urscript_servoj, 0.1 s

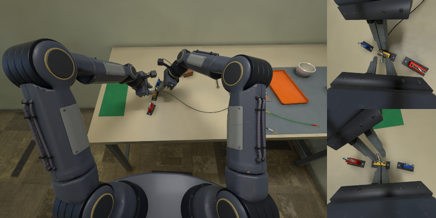R joints -13 59 1 64 15 55 94, 595 41 54, -1 54 -84, 100 2 -1, 1. L joints -11 40 -7 96 11 20 88, 585 90 55, 40 -35 -85, -91 -15 -37, 24. Torso joints 446. Camera 46 3 649, 57 2 -82, 3 -100 0
servoj([-0.2287, 1.0313, 0.0148, 1.1226, 0.2569, 0.9607, 1.6491]) # right
rq_move(252) # right
servoj([-0.1994, 0.7061, -0.1221, 1.6719, 0.1898, 0.3518, 1.5346]) # left
rq_move(199) # left
set_torso([0.446])

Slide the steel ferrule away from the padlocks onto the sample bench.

rq_move(255) # right
servoj([-0.1996, 0.7056, -0.1225, 1.6715, 0.1899, 0.3533, 1.5351]) # left
rq_move(254) # left
